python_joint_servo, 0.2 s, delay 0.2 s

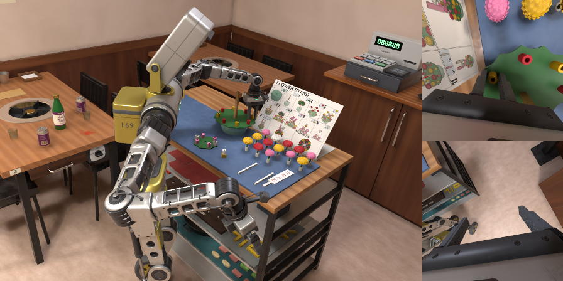R joints -36 72 54 105 91 -87 153, 363 -486 219, 37 21 -91, 49 -87 0, 110. L joints 78 68 -89 59 96 -78 -75, 461 538 99, 3 -7 -100, -90 -43 1, 26. Torso joints 482. Base. Camera 221 -1285 1000, 1 86 -51, 100 3 7
right.servo_j([-0.630, 1.250, 0.943, 1.834, 1.593, -1.523, 2.665])
right.gripper.move(0.110)
left.servo_j([1.370, 1.182, -1.557, 1.029, 1.673, -1.368, -1.301])
left.gripper.move(0.026)
torso.move(0.482)
base.move(0.000, 0.000, 0.000)

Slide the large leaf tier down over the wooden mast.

left.servo_j([1.391, 1.192, -1.548, 1.046, 1.664, -1.397, -1.291])
